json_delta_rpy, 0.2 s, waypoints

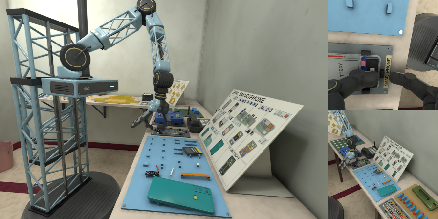R 491 91 11, -10 -3 -99, -96 -26 11, 18, tips 0 -20 154, 30 122 160, 0 21 160, -30 121 160. Camera 740 -684 314, -25 94 -22, 96 27 6

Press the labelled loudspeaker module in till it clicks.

{"arm": {"position": {"x": -2.1, "y": -0.5, "z": -6.0}, "rotation": {"roll": -0.1, "pitch": 0.7, "yaw": 0.0}, "grip": 0.14, "thumb": {"thumb_x": 0.0, "thumb_y": -3.6, "thumb_z": 5.6}, "index": {"index_x": 0.0, "index_y": 3.9, "index_z": -3.8}, "middle": {"middle_x": 0.0, "middle_y": 0.1, "middle_z": -0.1}, "ring": {"ring_x": 0.0, "ring_y": 4.5, "ring_z": -4.0}}}
